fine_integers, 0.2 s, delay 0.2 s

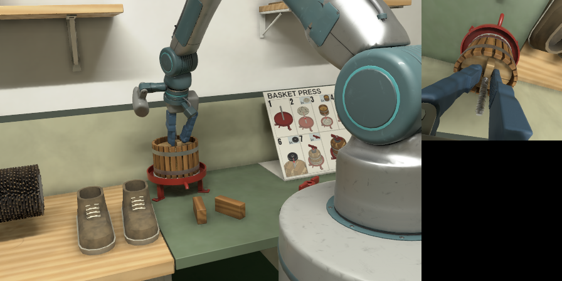R 698 193 169, 35 4 -94, -6 100 2, 21. Base. Camera -412 389 470, 93 -26 -26, -28 -96 -4
69755,19266,16864,-805,27840,487,2096,0,0,0

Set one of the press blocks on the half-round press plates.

68638,19616,20024,-880,27600,712,2096,17,5,0
